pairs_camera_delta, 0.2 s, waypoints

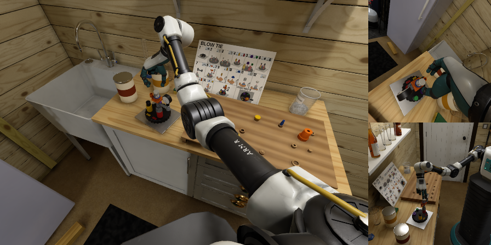R -121 -165 685, -3 66 75, -100 -6 2, 43, tips 15 18 125, 24 76 125, 6 76 126, -10 40 66, -21 39 60. Base. Head -21 48. Camera 1548, 0 -67 -75

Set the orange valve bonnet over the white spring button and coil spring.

position x=-1 y=+0 z=+0 grip=+1 thumb thumb_x=+1 thumb_y=+0 thumb_z=+0 index index_x=+0 index_y=+0 index_z=+0 middle middle_x=+0 middle_y=+0 middle_z=+0 ring ring_x=+0 ring_y=+0 ring_z=+0 little little_x=+0 little_y=+0 little_z=+0 | base forward=-2 left=-3 turn_left=-0.8
